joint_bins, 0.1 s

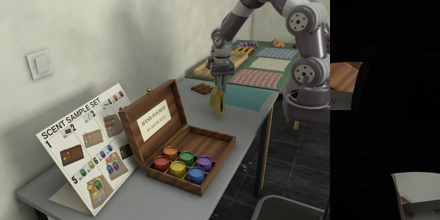R joints -23 32 14 89 0 45 -98, 462 -13 171, -1 0 -100, 85 52 0, 3. L joints -19 17 25 101 2 37 -42, 408 68 172, -1 -2 -100, -86 -52 2, 10. Torso joints 721. Base. Camera 10 1146 650, 49 -75 -45, -85 -52 -6

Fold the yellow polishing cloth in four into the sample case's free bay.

126 127 127 127 129 130 140 7 133 127 127 127 127 130 113 16 128 128 128 128
